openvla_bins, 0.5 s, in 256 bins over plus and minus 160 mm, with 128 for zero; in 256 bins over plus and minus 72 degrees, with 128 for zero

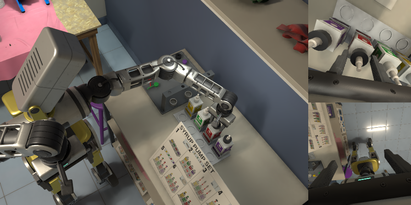R -219 182 723, -4 53 84, -78 51 -36, 110. L 295 104 1309, -4 53 84, -68 -63 37, 52. Base. Camera 1302, 4 -53 -84

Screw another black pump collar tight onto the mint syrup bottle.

128 128 128 128 128 128 255 127 103 102 128 126 124 120 128 128 128
